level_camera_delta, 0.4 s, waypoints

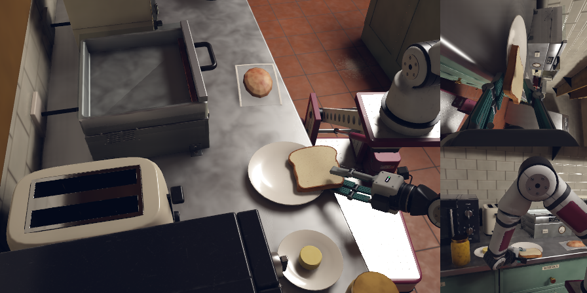R 284 843 618, -75 33 57, -27 -94 20, 38. Camera 881, -1 76 65, 100 1 0

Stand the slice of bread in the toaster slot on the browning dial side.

R492500506500500500500
